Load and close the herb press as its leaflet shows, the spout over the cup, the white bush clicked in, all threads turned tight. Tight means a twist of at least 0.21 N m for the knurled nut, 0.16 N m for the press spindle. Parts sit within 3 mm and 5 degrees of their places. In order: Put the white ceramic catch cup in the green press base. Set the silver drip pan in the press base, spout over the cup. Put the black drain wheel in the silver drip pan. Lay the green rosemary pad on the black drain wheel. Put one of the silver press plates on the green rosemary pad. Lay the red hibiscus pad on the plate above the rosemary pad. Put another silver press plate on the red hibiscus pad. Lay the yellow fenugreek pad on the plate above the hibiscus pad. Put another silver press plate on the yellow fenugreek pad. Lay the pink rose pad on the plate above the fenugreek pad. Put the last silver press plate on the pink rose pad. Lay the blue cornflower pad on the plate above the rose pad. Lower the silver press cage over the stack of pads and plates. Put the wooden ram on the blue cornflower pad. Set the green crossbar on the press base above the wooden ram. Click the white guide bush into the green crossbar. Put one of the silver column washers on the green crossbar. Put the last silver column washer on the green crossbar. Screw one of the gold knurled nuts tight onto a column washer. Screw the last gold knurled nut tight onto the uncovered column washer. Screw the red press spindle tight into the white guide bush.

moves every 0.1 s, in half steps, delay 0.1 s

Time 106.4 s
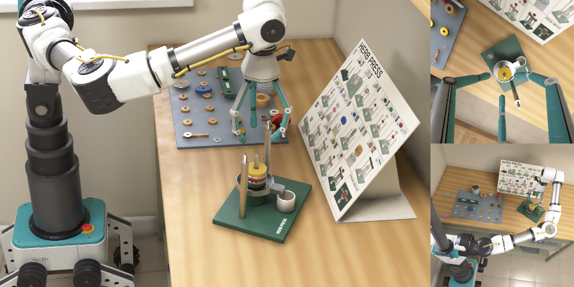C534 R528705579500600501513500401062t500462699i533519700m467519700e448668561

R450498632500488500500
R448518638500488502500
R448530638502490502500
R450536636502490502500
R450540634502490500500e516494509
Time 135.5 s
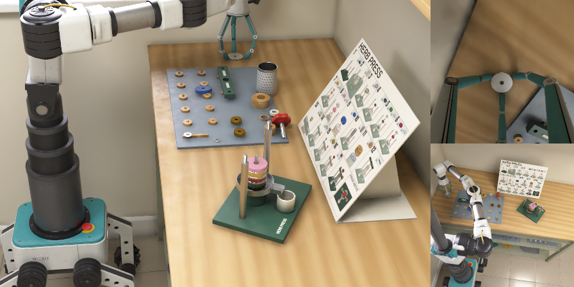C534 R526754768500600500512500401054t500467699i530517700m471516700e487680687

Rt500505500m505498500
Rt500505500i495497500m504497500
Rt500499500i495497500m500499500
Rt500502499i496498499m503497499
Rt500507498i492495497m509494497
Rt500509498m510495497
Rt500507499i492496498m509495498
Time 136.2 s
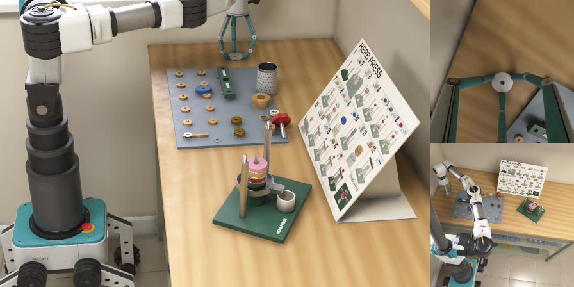C534 R525755768500600500511500401045t500471699i526515699m475514699e487680687

Rt500504500i492496499m508496499
Rt500505499m508495498
R500490500
R498466500
R498440488i492495498
R498418462
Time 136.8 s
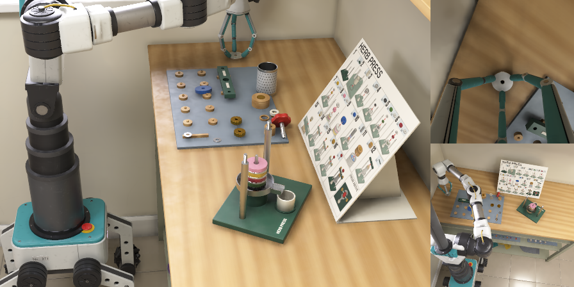C534 R525752768500600500511500401038t500476698i523513699m478513699e487680687

R499418430
R502432396
R501448376
R502456364
R500458360
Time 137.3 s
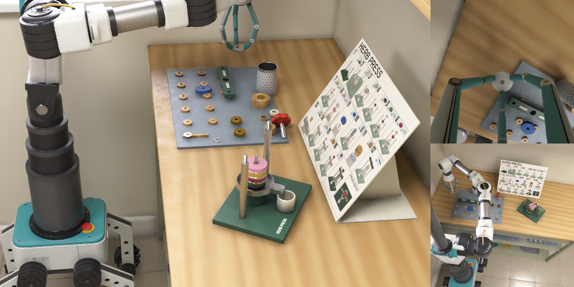C534 R526737748500600500511500401038t500476698i523513699m478513699e495671664

R500460360
R500460362
R500462362
R502462362
R502462362
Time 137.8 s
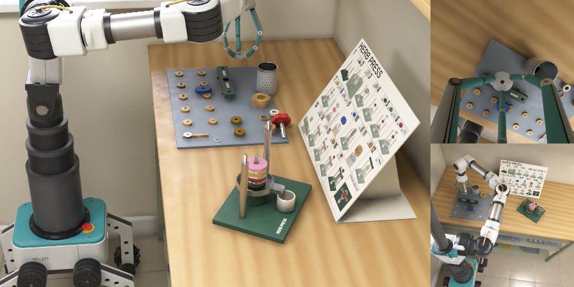C534 R526730722500600500511500401038t500476698i523513699m478513699e496668641

R502462362
R500464362
R500466362e465492382
R500466362e459488386
R502466362
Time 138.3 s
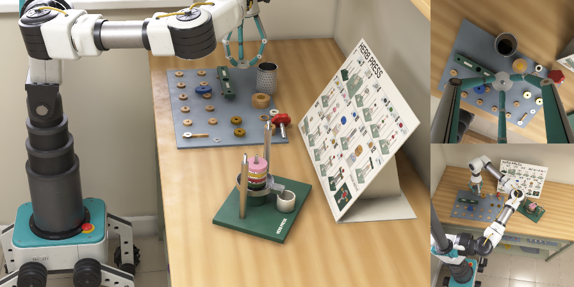C534 R527723690500600500511500401038t500476698i523513699m478513699e490666610

R502466362
R502468362
R502466362
R500466362
R500466362
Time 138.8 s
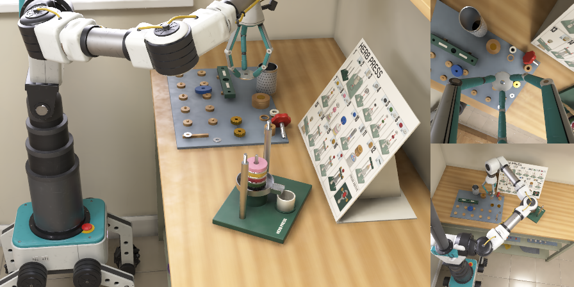C534 R528716661500600500511500401038t500476698i523513699m478513699e479665590

R500466362
R502466362
R502466362
R502466362e437498437
R500466362
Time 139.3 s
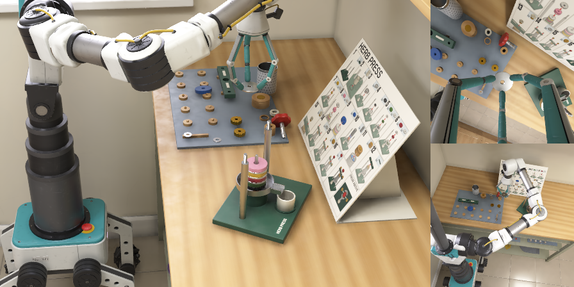C534 R529710632500600500511500401038t500476698i523513699m478513699e466666575

R500466362
R502466362
R502466362
R500470360
R500478360
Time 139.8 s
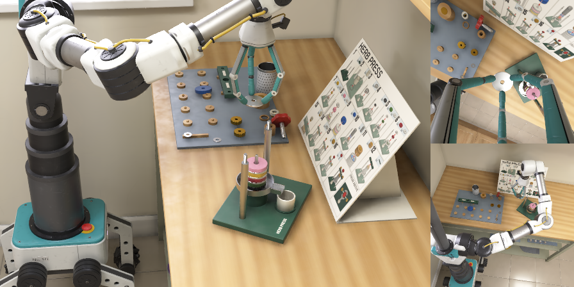C534 R529704606500600500511500401038t500476698i523513699m478513699e457665568

R500492362
R501506368
R501518386
R498526412
R498526442
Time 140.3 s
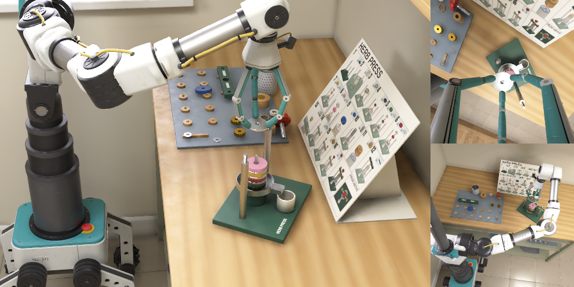C534 R530705579500600500511501401038t500476698i523513699m478513699e450667563

R497518468
R498508488
hold
hold
hold
hold
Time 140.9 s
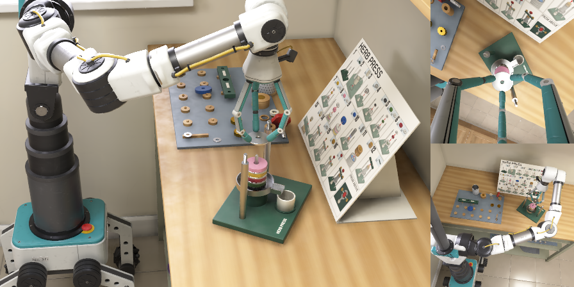C534 R530708573500600500511500401038t500476698i523513699m478513699e448669561

hold
R496496506
hold
hold
R498496504
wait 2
R498514502
R496534500e490510492
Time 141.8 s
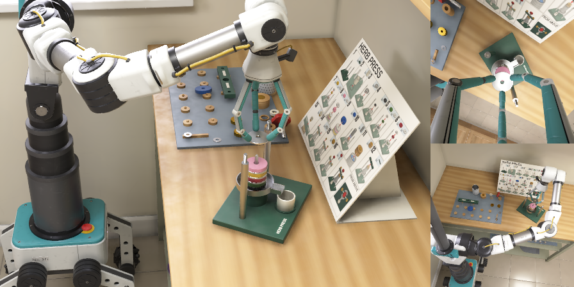C534 R530708574500600500511500401038t500476698i523513699m478513699e448669561

R496556500e484516489
R498570500
R498568502
R498558504t500505499i492496498
R496538502t500501500i495498499m504498499
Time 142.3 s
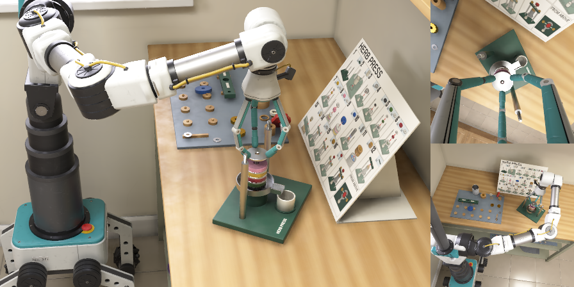C534 R530720574499600500511500401038t500476698i523513699m478513699e445671559

R496520502t500495500i502501500m497502500
Rt500490501i507504501m493505501
R498500504t500490501i508505501m491505501
Rm494503501
Ri502501500
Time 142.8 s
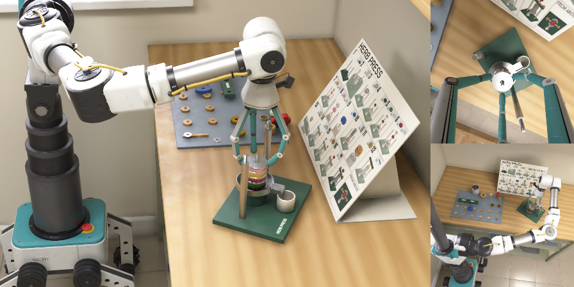C534 R530724574500600500511500401055t500466699i529517700m471517699e444673559

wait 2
R498472502
R498444502
R498408504500504498500
R494388512500510498500t500498500i502501500m498501500
R486396543498520498500
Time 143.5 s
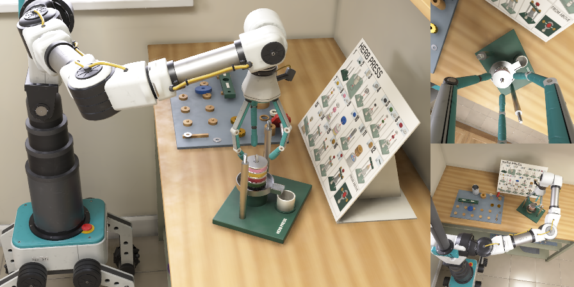C534 R530718574500600500510500401057t500465700i530517700m470517700e445671559

R479420579496530500500t500498500
R471452613494536498500m499501500e515482513
R467480631494538498500e514488511
R464502637496538498500
R462518637498538498500
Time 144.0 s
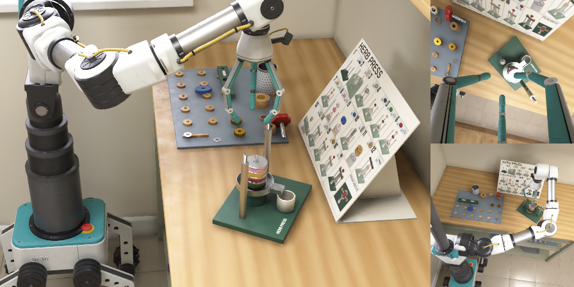C534 R526703589501600497491497400061t500463699i532518700m468519700e449666562

R464530637498538498500
R464538637498538498500
R464542635498540496500
R464544635498540496500
R464544633498540496500e545498534
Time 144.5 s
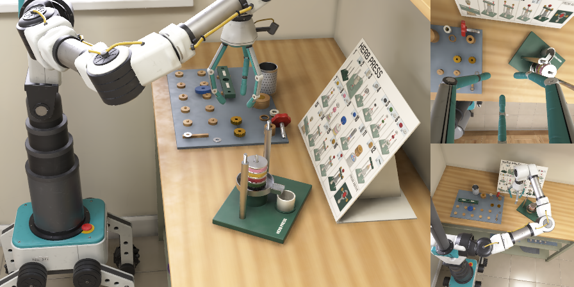C534 R519710619503600494462495408061t500463699i532518700m468519700e457667567

R464546633498538496500
R464546633498538496500
R464546633498538496500
R464546633498538494500
R464546633498538494500
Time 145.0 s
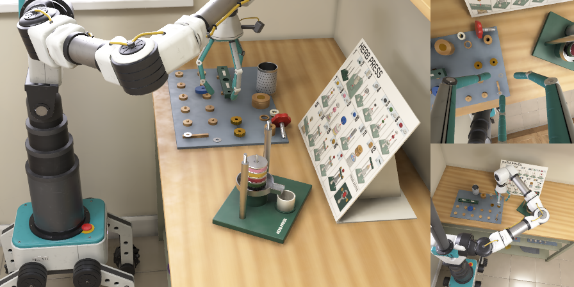C534 R513720646504599491438495421061t500463699i532518700m468519700e470666579

R464546633498540494500e567498583
R466546635498540494500
R464546633498538494500
R464546633498538494500
R464546633498538494500
